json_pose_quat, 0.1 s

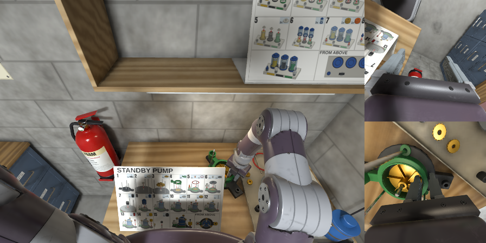R 416 -247 58, 2 0 -100, -69 -73 -1, 22. L 137 387 215, 0 -1 -100, -30 95 -1, 94. Base. Camera 24 2 805, 72 1 -69, 1 -100 0
{"right": {"position": [0.416, -0.247, 0.058], "rotation": [0.004, -0.929, 0.369, -0.009], "gripper": 0.022}, "left": {"position": [0.137, 0.387, 0.215], "rotation": [0.001, 0.151, -0.989, 0.003], "gripper": 0.094}, "base": [0.000, 0.000, 0.000]}

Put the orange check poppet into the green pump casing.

{"right": {"position": [0.416, -0.247, 0.086]}, "left": {"position": [0.136, 0.387, 0.216]}}
